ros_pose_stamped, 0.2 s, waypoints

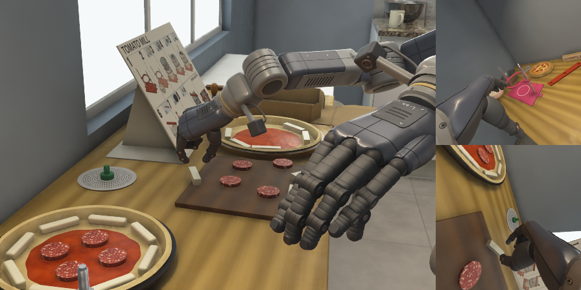R 681 -3 922, 23 -39 -89, 87 49 0, 14, tips 15 26 125, 15 67 125, 7 44 74, -10 40 66, -21 39 59. L 355 486 1085, 28 29 -91, -44 -81 -39, 96, tips 15 12 123, 21 -106 124, 4 -106 125, -13 -107 122, -28 -104 102. Base. Camera 304 924 1322, 31 -88 -35, -94 -34 2
right_pose: {position: {x: 0.6808, y: -0.0034, z: 0.9223}, orientation: {x: 0.490, y: 0.840, z: -0.115, w: 0.202}}
right_gripper: {position: 0.0140}
right_thumb: {thumb_x: 0.0151, thumb_y: 0.0263, thumb_z: 0.1247}
right_index: {index_x: 0.0152, index_y: 0.0667, index_z: 0.1255}
right_middle: {middle_x: 0.0066, middle_y: 0.0439, middle_z: 0.0741}
right_ring: {ring_x: -0.0096, ring_y: 0.0405, ring_z: 0.0657}
right_little: {little_x: -0.0215, little_y: 0.0390, little_z: 0.0594}
left_pose: {position: {x: 0.3546, y: 0.4861, z: 1.0846}, orientation: {x: -0.946, y: 0.251, z: -0.103, w: 0.180}}
left_gripper: {position: 0.0960}
left_thumb: {thumb_x: 0.0150, thumb_y: 0.0120, thumb_z: 0.1231}
left_index: {index_x: 0.0211, index_y: -0.1057, index_z: 0.1242}
left_middle: {middle_x: 0.0040, middle_y: -0.1062, middle_z: 0.1253}
left_ring: {ring_x: -0.0125, ring_y: -0.1069, ring_z: 0.1215}
left_little: {little_x: -0.0281, little_y: -0.1044, little_z: 0.1022}
base: {forward: 0.0000, left: 0.0000, turn_left: 0.000}

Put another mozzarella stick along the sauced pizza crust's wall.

right_pose: {position: {x: 0.6806, y: 0.0004, z: 0.9204}, orientation: {x: 0.488, y: 0.841, z: -0.114, w: 0.203}}
right_gripper: {position: 0.0142}
right_thumb: {thumb_x: 0.0145, thumb_y: 0.0257, thumb_z: 0.1249}
right_index: {index_x: 0.0151, index_y: 0.0670, index_z: 0.1255}
right_middle: {middle_x: 0.0065, middle_y: 0.0435, middle_z: 0.0736}
right_ring: {ring_x: -0.0097, ring_y: 0.0408, ring_z: 0.0653}
right_little: {little_x: -0.0213, little_y: 0.0390, little_z: 0.0594}
left_pose: {position: {x: 0.3547, y: 0.4858, z: 1.0848}, orientation: {x: -0.946, y: 0.251, z: -0.103, w: 0.180}}
base: {forward: -0.0001, left: -0.0001, turn_left: 0.000}
